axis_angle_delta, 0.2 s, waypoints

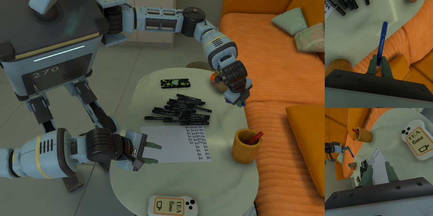R 588 103 186, 14 76 -64, 39 -63 -67, 36. L 576 571 154, 2 45 -89, 3 89 45, 13. Camera 987 -180 802, -60 47 -65, 62 78 0

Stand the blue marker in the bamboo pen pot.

right position: 0.0 0.0 0.0
left position: 2.2 -1.5 2.6; rotation: 0.00 -0.80 0.60 15.1; gripper: 0.0
